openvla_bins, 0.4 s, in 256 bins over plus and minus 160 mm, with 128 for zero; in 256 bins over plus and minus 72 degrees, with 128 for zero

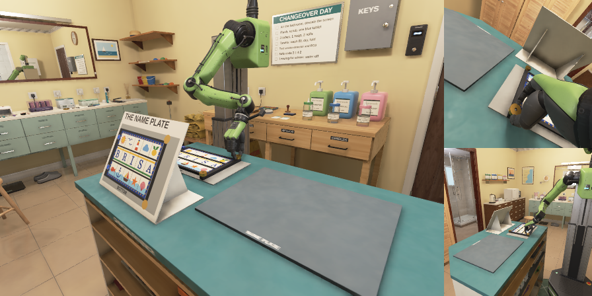R 63 29 959, 10 96 26, -66 26 -70, 12, tips 15 27 124, 16 64 125, 7 44 73, -10 40 64. Base. Camera 367, -3 -95 -32

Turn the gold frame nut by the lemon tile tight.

128 128 129 127 176 142 0 129 138 123 130 120 123 128 128 126 128 128 126 128 128 128
